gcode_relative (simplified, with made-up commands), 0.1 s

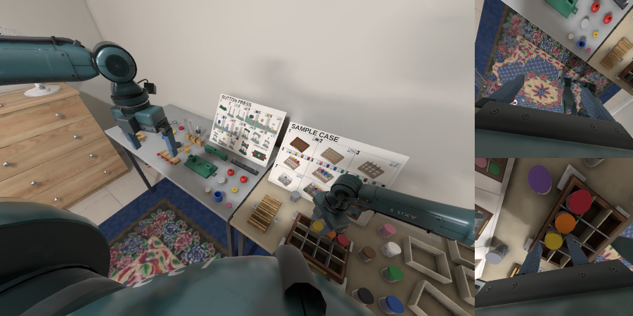R 435 -187 851, -1 0 -100, -91 -42 1, 48. L 373 338 1128, 0 0 -100, 0 -100 0, 110. Base. Head 16 43. Camera 109 23 1406, 71 20 -68, 28 -96 0

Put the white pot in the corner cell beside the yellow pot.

T1 G91 G1 X0.8 Y-12.7 Z4.3
